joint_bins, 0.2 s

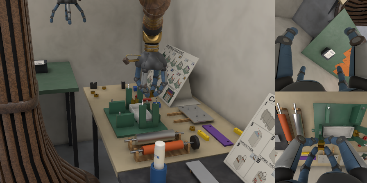R joints 66 83 -125 128 60 -68 25, 456 -290 183, 1 0 -100, 70 71 1, 31, tips 0 -26 178, 26 2 178, 1 25 178, -26 -1 178. L joints 14 93 100 130 -86 -80 -54, 203 659 383, 0 0 -100, 0 -100 0, 195, tips 0 110 179, 110 0 179, 0 -110 179, -110 0 179. Torso joints 544. Base. Camera 51 -1338 605, 30 89 -35, 95 -31 2

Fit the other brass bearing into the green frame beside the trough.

130 123 122 122 122 132 126 20 128 128 128 128 128 128 128 128 128 128 128 128 128 128 128 128 128 128 128 255 128 128 128 128 128 128 128 128 128 128 128 128 128 128 128 128
